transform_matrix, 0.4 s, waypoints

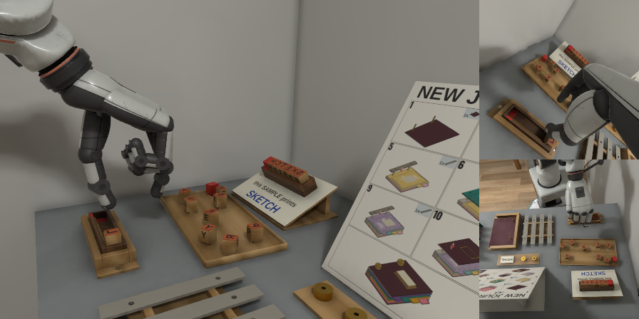R 520 38 89, 2 -1 -100, 98 -19 2, 34, tips 21 28 176, 21 105 178, 9 61 104, -14 59 91, -31 56 81. Base. Camera 223 -442 295, 72 64 -27, 66 -75 2
matrix: 0.185 0.983 0.015 0.520 0.983 -0.185 -0.005 0.038 -0.002 0.016 -1.000 0.089; gripper: 0.034; thumb: 0.021 0.028 0.176; index: 0.021 0.105 0.178; middle: 0.009 0.061 0.104; ring: -0.014 0.059 0.091; little: -0.031 0.056 0.081
base: 0.000 0.000 0.000

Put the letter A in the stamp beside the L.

matrix: -0.301 0.953 0.030 0.650 0.954 0.300 0.013 0.090 0.004 0.032 -0.999 0.089; thumb: 0.022 0.028 0.176; middle: 0.009 0.062 0.105; ring: -0.014 0.057 0.094; little: -0.030 0.056 0.085
